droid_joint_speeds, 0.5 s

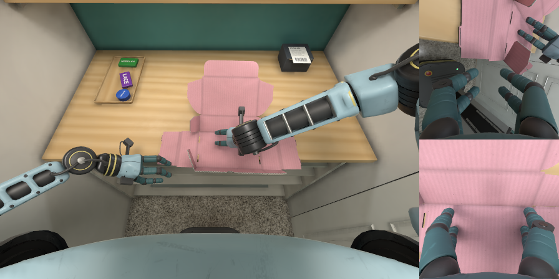R joints 97 25 -132 116 -138 60 23, 453 -93 24, 50 0 -86, 0 -100 0, 112, tips 19 -66 131, 19 66 131, -19 67 131, -19 -66 131. L joints -13 71 -25 125 -81 41 -68, 321 148 36, 11 -76 -64, 9 -64 77, 35, tips 19 26 131, 19 -26 131, -19 -26 131, -19 25 131. Torso joints 762. Base. Head 0 60. Camera 117 2 586, 51 0 -86, 0 -100 0

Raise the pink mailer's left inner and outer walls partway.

[0.00, 0.00, 0.00, 0.00, 0.00, 0.00, 0.00, 0.00, 0.000, 0.000, 0.000, 0.000, 0.000, 0.000, 0.000, -0.003, 0.000, 0.000, 0.002, 0.002, 0.30, -0.26, -0.12, -0.26, -0.07, 0.24, -0.02, 0.69, 0.000, 0.000, 0.000, 0.000, 0.000, 0.000, 0.000, 0.000, 0.000, 0.000, 0.000, 0.000, 0.000, 0.000, 0.000, 0.000, 0.00, 0.00]
